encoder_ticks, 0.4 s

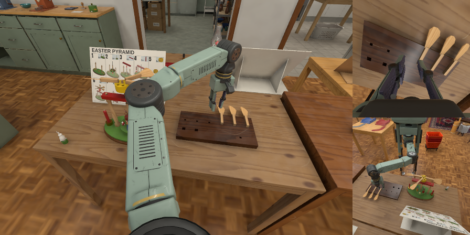R joints -12 97 86 71 84 97 112, 791 -252 118, -2 0 -100, 14 -99 0, 30. Torso joints 619. Base. Camera 238 -8 592, 72 -7 -69, -10 -99 0
1916,3150,3026,2851,3003,3147,3327,30,619,0,0,2048

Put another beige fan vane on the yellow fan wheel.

1968,3117,3049,2828,3037,3109,3553,30,619,0,0,2048
